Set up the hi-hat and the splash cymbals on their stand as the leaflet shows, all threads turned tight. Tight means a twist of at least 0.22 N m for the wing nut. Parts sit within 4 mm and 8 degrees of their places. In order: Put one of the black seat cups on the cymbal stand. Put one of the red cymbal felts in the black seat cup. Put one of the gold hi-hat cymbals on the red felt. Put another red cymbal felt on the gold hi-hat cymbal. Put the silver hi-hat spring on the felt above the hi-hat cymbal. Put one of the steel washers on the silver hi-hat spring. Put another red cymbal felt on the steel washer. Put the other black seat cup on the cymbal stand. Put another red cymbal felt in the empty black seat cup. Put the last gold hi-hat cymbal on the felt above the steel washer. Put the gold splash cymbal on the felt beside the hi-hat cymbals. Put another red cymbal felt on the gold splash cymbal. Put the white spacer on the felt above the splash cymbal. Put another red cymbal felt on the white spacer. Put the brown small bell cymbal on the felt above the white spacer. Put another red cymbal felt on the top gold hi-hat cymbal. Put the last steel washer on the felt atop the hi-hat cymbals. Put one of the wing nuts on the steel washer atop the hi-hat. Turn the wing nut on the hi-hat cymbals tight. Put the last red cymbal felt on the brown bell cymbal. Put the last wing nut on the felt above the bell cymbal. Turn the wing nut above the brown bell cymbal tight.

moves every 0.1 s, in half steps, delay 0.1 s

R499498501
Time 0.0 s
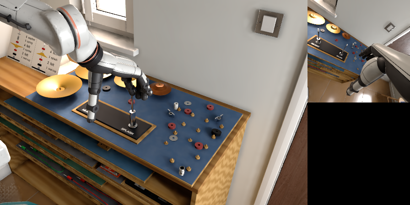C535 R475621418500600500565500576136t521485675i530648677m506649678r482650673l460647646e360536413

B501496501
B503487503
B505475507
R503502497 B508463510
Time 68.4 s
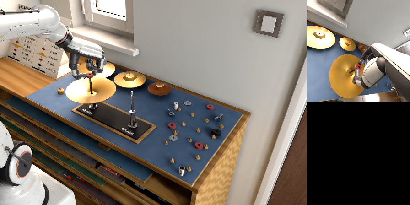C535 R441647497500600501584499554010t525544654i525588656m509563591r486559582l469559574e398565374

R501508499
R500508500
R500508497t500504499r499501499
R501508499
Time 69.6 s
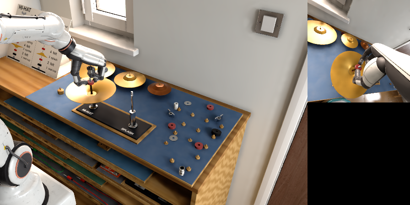C535 R441656497498600498584503554009t525545655i526587656m509563591r485560581l469559574e398565377

R501540499
R501528499
R501514499
Rt501504498
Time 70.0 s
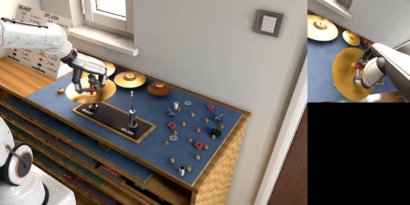C535 R441664497498600498584503554009t525545655i525587656m509563591r486560581l469559574e399565380

R501498499501500501500
hold
hold
Rt500502499
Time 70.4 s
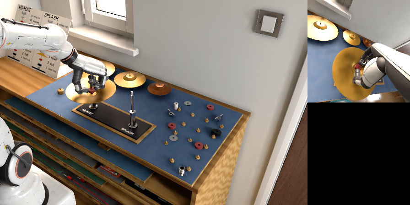C535 R441664497497600499584503554009t526545654i525588656m509563591r486560581l469559574e399565379

R500496500t500501500i500499500
Rt500499500i500501500
R501490499t500499500i500502500
R506464497500498500500t500498500i500502500
R511436492500494500500t500498500i500503500
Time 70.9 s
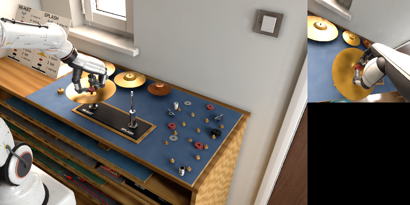C535 R441662497497600499584503555011t525543655i525589657m509563591r486560581l469559574e399565379

R526418481500486500500t499495500i499505500m500499504r500499502l500499502
R544414468501480499500m500499508r500497505l500498505
R563424456501478499500i499503500m500499510r500496506
R577442444499478499500m500500509r500498508
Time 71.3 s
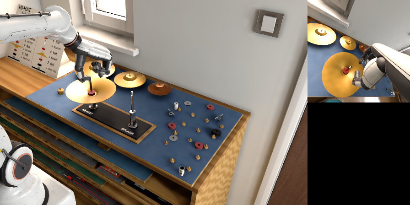C535 R448645492498600500577502564017t525539655i524594657m509562597r486558585l469557577e395566371

R581466440500476497500r500500506l502498504
R580484439500476497500m500500503r500501505l501498504
R580498439500478497500m500500502r500500503l501499504
R577506439500476497500r500500502
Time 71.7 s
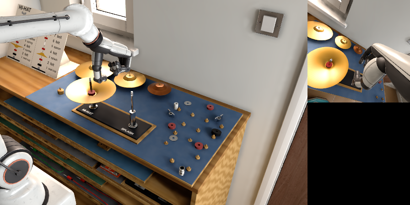C535 R466639479498600500564501577019t525538655i524595657m509561604r486557592l470555582e385568370

R576514437500476497500l500501502
R573518437500476497500
R574524436499474499500
R574532433499474499500
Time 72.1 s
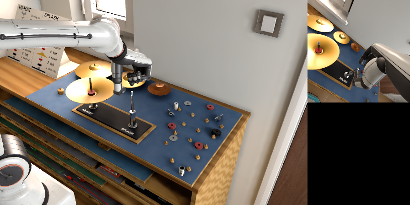C535 R482642466499600501549500587019t525538655i524595657m509561605r486557594l469556584e383566378

R576540429500472497500
R573542426500472497500l501500500
R570544426499472499500
R567550426499472499500
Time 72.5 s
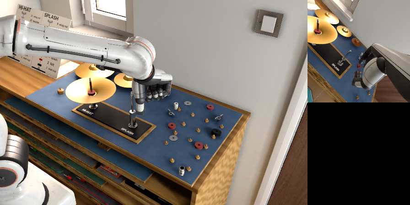C535 R499650450500600502529498596019t525538655i524595657m509561605r486557594l470556584e395564388

R566554424500472500500
R563554424500474500500
R562556423499474499500
R557558424499476499500
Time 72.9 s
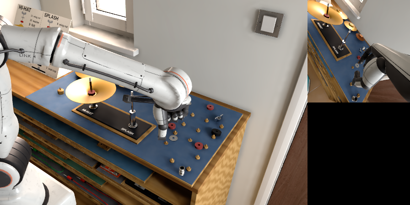C535 R513662434500600503509497600019t525538655i524595657m509561605r486557594l470556584e415565391

R555560424499478499500
R548556428499480499500
R539550437497484500500
R525536454497492500500
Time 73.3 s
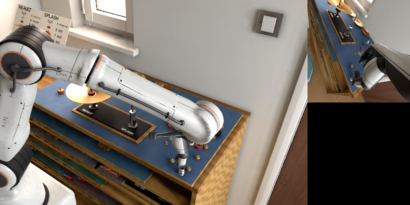C535 R525674418500600504492496600019t525538655i524595657m509561605r486557594l470556584e436571388

R514522472499496499500
R506510486
R503504494
hold
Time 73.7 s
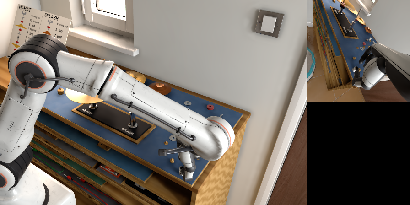C535 R528679412500600504490496599019t525538655i524595657m509561605r486557594l470556584e443574386

hold
hold
hold
hold
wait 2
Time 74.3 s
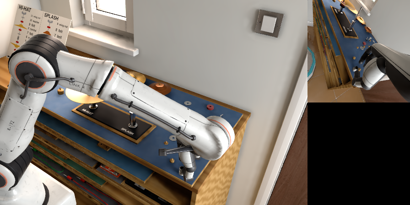C535 R528679412500600503490497599019t525538655i524595657m509561605r486557594l470556584e443574386

R496498501
R494498500
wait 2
R499498501
Rt499501500i500498500
R499502501i500499500
R496510501t500505499i501495498m500500498r500500498l500500499
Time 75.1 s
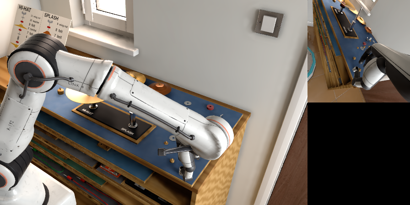C535 R528679412500600503490497599018t524538655i524595657m509561605r486557594l470556584e442574386

R496522501t500503500i500496500m500501500r500501500l500500501
R497530503t500502499i500496499l501500500
R499532501t500498501i500500501r500500501l500500501
R497528500t500498500i500499500m500500501
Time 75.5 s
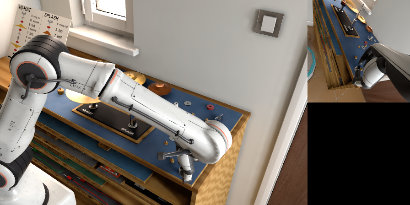C535 R528684412500600503490497599013t524542654i525591656m509562605r486557594l470556585e444575386

R497516500500500500500t501504499i501494498m500500498r500500498l500500498
Rt500503500i500499500m500500501r499500500l501500500
Ri500501500m500500501r500500501
Rr500500501l500500501
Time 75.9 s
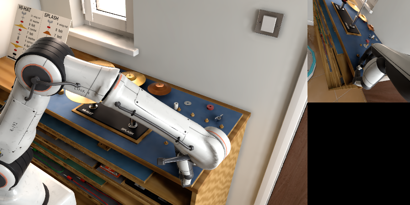C535 R527688412500600503490497599010t525543654i525587655m509562604r486557593l470556584e446576386

Ri500499500
Rt500504500i500495500
Rt500505500
Ri500495500
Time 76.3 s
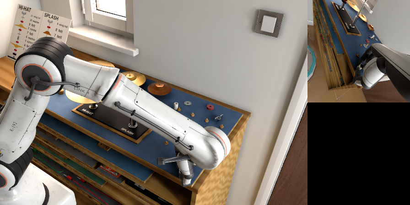C535 R527688412500600503490497599008t524545655i525588656m509562606r486557594l469556585e446576386

Rt500503500i500495500
Rt500502500i500495500
Rt500498500i500499500
Rt500500499i500498499m500500499r500500499l501500499
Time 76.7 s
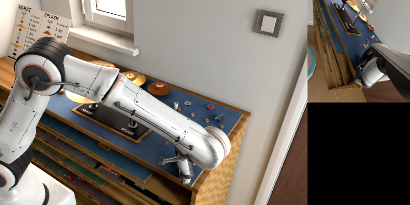C535 R527688412500600503490497599003t524548655i525583657m509562605r486557594l469556585e446576386

Rt501503498i501497498m500500495r500500496l501500496
Rt501505497i501495497l501501496
Rm500500495r500500496l501501496
R499494501t501506498i501495498m500500495r500500496l501501496
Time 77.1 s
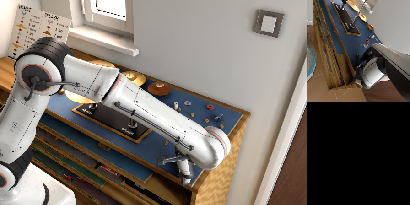C535 R527688412500600503490497599002t524549653i526582656m509562601r486557590l470556581e446576386

R499486501r500500496
R491468506m500500496r500501496l500501497
R479446512m500500496r500501496l500501497
R460430525500502500500m500500496r500501496l500501497
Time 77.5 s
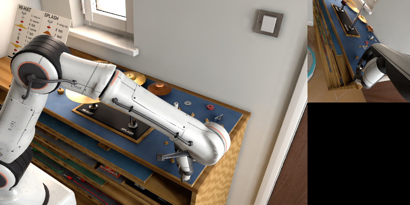C535 R526683413500600503490497599002t525549654i526582656m509562596r486557586l470557577e444575386

R446424536m500500496r499501496l500501497
R436428546m500501496r499501497l500501497
R434436550499502501500
R431442553m500502498r500502498
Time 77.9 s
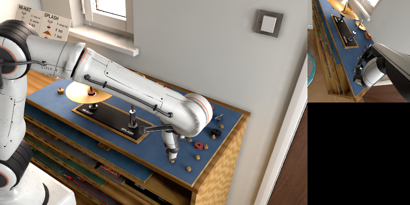C535 R515668421501600503491497600002t525549654i526582656m509563590r486558581l469559573e428568389

R430444557501502501500
R430448560503502503500
R429452564503502503500
R427458566501502501500
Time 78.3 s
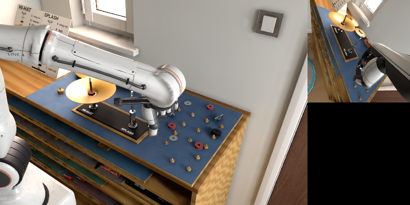C535 R500656434501600503493497600003t525549654i526582656m509564589r486560580l469559572e410564391

R428460567501504501500
R430464568
R430468571501502501500
R428472573501502501500
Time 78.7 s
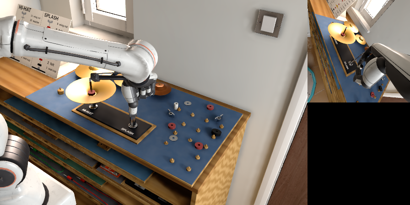C535 R484648449501600502495498600003t525549654i526582656m509564589r486560580l469559572e394564389

R430476574
R431480576504502501500
R430484577504504501500
R430490577
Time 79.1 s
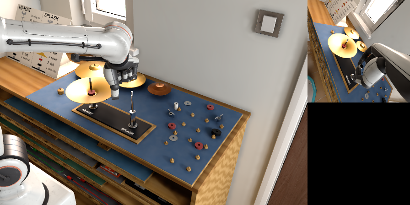C535 R468643465500600502497498600003t525549654i526582656m509564589r486560580l469559572e385566382

R431494581503502500500
R434500581503502500500
R435506580
R438512577504502501500
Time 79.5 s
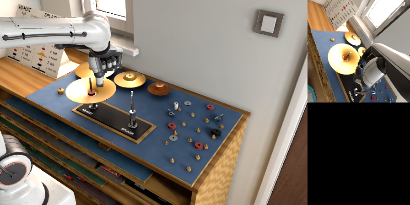C535 R453642482500600501499499600003t525549654i526582656m509564589r486560580l469559572e386566376

R445516570
R457518556
R473516538
R486510520
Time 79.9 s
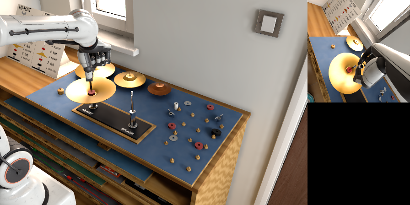C535 R442646496500600502499498600003t525549654i526582656m509564589r486560580l469559572e391565376

R494504508
R499502504
hold
R501500499
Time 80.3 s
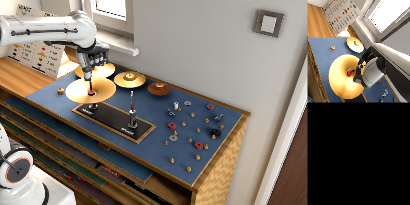C535 R441647498500600503499497600003t525549654i526582656m509564589r486560580l469559572e393565377

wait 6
R501500499
hold
hold
R501498499
R500502497
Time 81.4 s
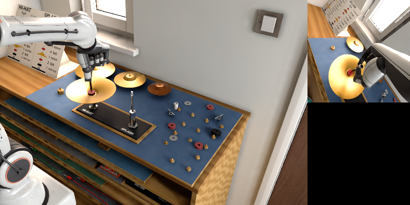C535 R441647498500600503499497600003t525549654i526582656m509564589r486560580l469559572e393565377

R499506496
R499508496
R500508497
R500508500
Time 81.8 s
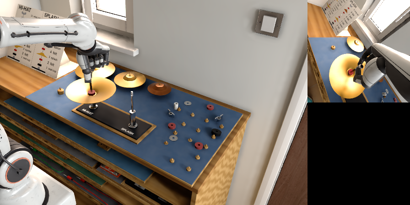C535 R441649497500600503500497600003t525549654i526582656m509564589r486560580l469559572e392565377

R500508500
R501508499
R500508497
hold
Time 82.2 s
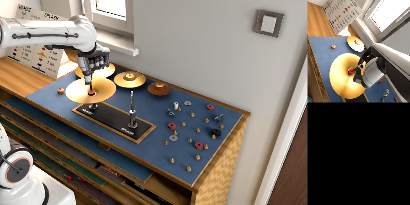C535 R441651498500600503499497600003t525549654i526582656m509564589r486560580l469559572e393565377

Rt501504499i500494497r499501499
R500500500
hold
hold
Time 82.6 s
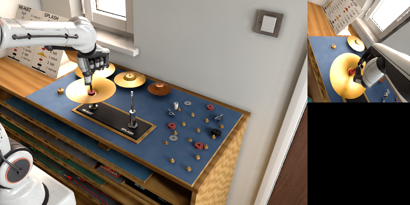C535 R441651498500600503499497600003t525549654i526582656m509564589r485561579l469559572e393565377

R501512499
R500532497
R500548497
R501552499
